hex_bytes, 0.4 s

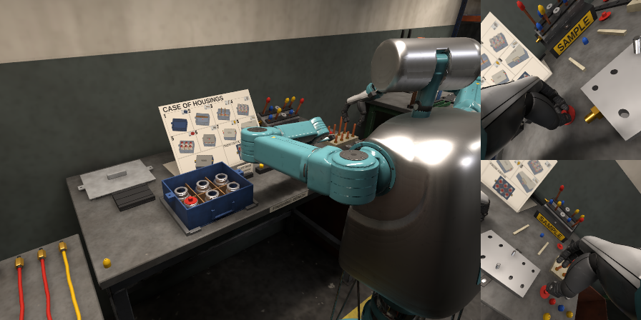R 459 431 1153, 0 100 -1, -56 1 83, 45, tips 15 16 124, 21 77 126, 4 76 125. L 213 579 1039, 1 100 0, 57 0 -82, 5, tips 15 -35 124, 21 -55 126, 4 -55 126. Base. Camera 1463, 0 47 88, 100 0 0

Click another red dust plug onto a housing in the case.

8008008008008008008828008008008008008008008008007FC7FD71F800800800FFF7F781C80E8018038017FE80B7F0800800800
